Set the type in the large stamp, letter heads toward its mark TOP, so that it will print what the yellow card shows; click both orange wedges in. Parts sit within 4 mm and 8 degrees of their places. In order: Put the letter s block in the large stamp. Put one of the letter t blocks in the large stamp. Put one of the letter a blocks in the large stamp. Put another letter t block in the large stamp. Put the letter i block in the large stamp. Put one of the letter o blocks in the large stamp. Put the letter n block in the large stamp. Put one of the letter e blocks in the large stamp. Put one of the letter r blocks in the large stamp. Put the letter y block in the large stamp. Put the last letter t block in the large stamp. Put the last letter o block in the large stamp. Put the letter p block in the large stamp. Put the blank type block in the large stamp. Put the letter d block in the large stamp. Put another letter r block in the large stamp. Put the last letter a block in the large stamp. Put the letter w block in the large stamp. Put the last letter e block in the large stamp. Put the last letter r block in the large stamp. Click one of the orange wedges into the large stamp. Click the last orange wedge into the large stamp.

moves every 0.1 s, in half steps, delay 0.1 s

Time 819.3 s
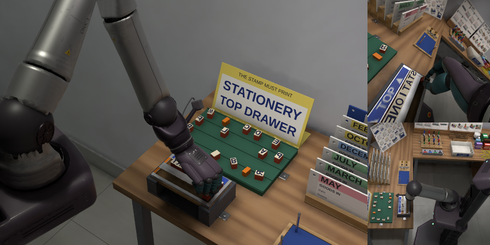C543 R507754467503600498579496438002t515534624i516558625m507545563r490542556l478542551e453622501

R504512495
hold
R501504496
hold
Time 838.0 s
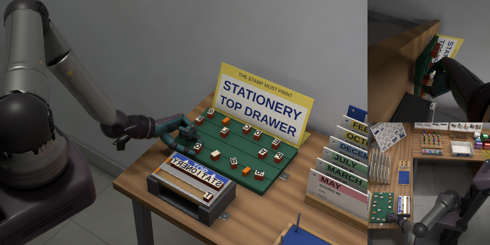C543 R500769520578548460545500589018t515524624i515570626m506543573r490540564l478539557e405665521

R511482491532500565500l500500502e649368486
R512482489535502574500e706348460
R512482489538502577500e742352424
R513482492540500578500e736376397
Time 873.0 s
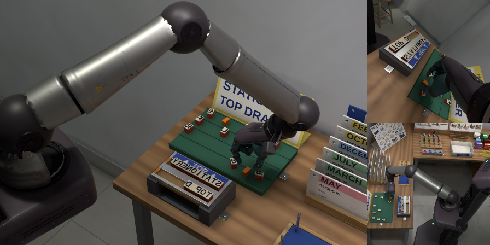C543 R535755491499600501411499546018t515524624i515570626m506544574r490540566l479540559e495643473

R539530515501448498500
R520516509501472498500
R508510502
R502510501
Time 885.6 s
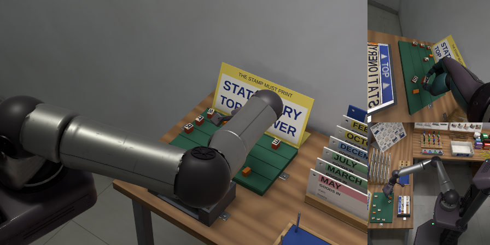C543 R528749503501600500470501595007t515530624i515561625m507544563r490541556l478541551e501672402

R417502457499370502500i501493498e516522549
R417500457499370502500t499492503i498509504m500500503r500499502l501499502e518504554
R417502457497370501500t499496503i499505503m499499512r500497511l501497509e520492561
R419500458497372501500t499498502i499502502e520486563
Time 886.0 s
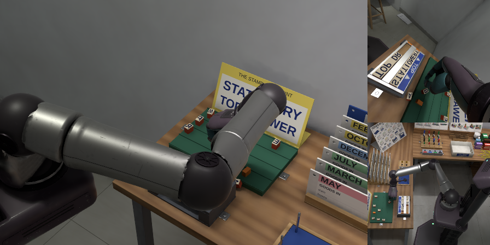C543 R515748496501600501414500551000t516539622i517552623m507545563r490543556l478542551e503677407

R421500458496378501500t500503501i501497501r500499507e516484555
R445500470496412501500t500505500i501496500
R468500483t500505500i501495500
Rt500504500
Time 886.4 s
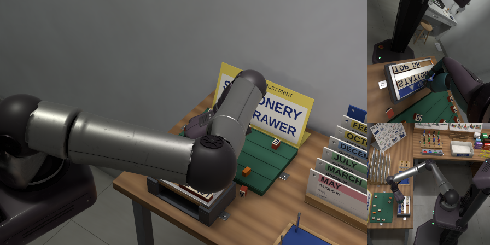C543 R504748490500600501400500492000t515538624i516555626m506544574r490540566l479539559e505675415

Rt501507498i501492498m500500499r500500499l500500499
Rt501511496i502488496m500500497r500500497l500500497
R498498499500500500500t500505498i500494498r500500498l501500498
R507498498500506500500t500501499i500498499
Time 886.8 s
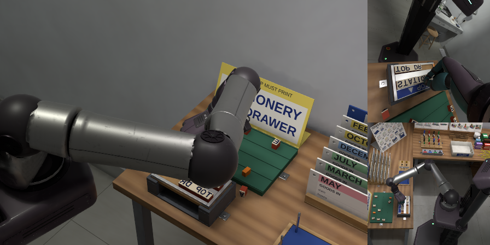C543 R502748488500600500402500479000t515541624i517551626m506544573r490540565l479539558e506674416

R520498498498514499500t500494500i498508501m500500501r500500501l500500501
R546500494494530498500t500488500i498516501m500500503r500500502l500500502
R572500491490546499500i498518501
R596500488485562500500e499506497
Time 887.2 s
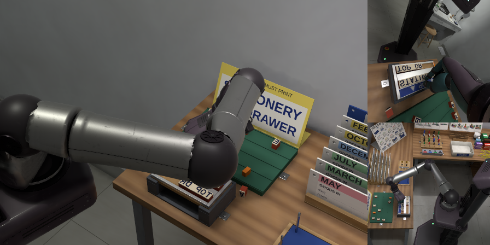C543 R505748488500600499401500486000t515535625i516556627m506544573r490540565l479539558e506674416

R611502489485572501500i500504499
R608532490485570501500i500501499
R600570490487564502500
R572578491491546501500
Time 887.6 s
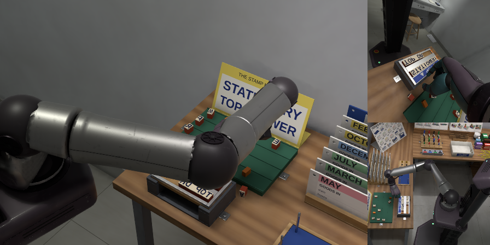C543 R521749486497600491403499523012t515527625i515566625m506544574r490540566l479539559e506675416

R544562493494530500500
R520538496
R507524498
R500516500
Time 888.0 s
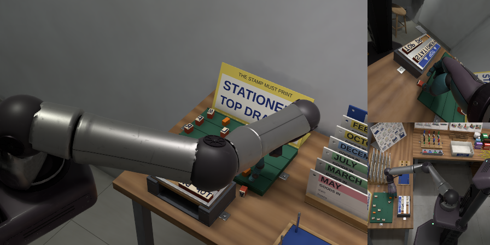C543 R531760485494599487410500543013t515527625i515566625m506544574r490540566l479539559e506681420

R497512501
hold
hold
hold
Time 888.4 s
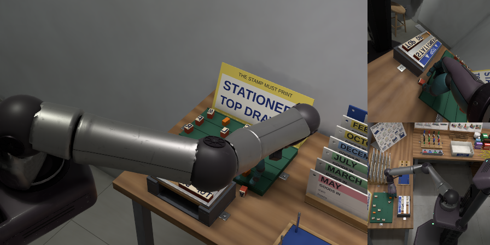C543 R531763485494599487410500543013t515527625i515566625m506544574r490540566l479539559e506682421

R498506499499502502500e497514503
R496514499497504501500
R496526499497504501500
R498532499
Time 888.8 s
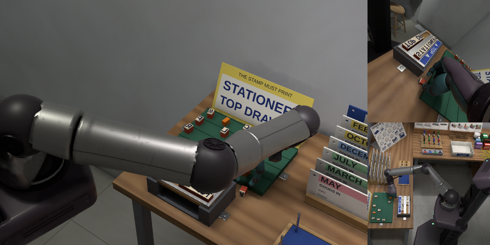C543 R531764485493599487410500544013t515527625i515566625m506544574r490540566l479539559e506684421

R498534499
R498530499
R498522499
R498516499
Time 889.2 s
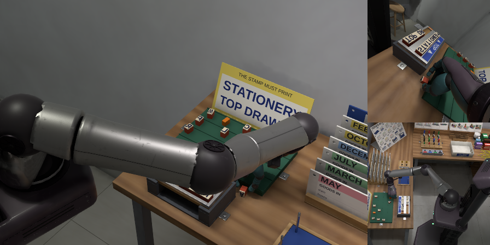C543 R531770485493599486411500545013t515527625i515566625m506544574r490540566l479539559e505687423

hold
R497504501
hold
hold
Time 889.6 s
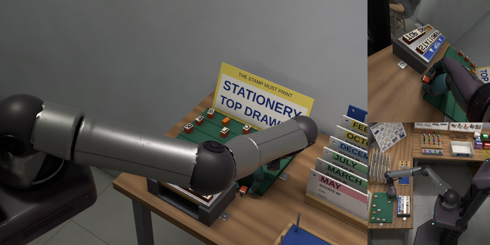C543 R531771485493599486411500545013t515527625i515566625m506544574r490540566l479539559e505688424

hold
R498500499t500506500i500496500
hold
Rt500506500i500496500
Rt500505500i500496500
